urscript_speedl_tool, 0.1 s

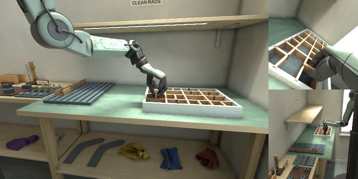R 113 228 700, 2 100 1, 98 -2 -19, 4, tips 19 45 148, 31 67 150, 8 68 149, -14 46 71. Base. Camera 295, 0 28 96, 100 2 0

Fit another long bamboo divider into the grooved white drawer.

speedl(in_tool([0.000, -0.001, 0.051, 0.00, 0.00, 0.00]), a=5)
rq_move(255)
set_thumb([0.000, 0.000, 0.000])
set_index([0.000, 0.000, 0.000])
set_middle([0.000, 0.000, 0.000])
set_ring([0.000, 0.000, 0.000])
set_base([0.000, 0.000, 0.00])
